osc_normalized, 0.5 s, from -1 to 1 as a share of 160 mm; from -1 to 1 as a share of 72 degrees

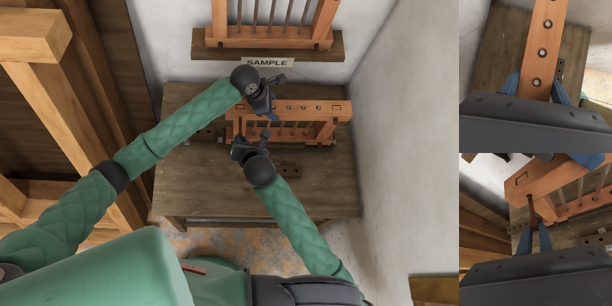R 568 -149 268, 72 23 -66, 0 -94 -33, 14. L 679 -264 272, 0 -52 -85, -100 0 0, 56. Base. Camera 141 -118 1271, 35 0 -94, 2 -100 0

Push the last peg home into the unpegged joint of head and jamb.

[0.195, 0.003, 0.000, 0.001, 0.000, -0.002, 1.00, 0.000, 0.000, 0.000, 0.000, 0.000, 0.000, 0.17, 0.000, 0.000, 0.000]
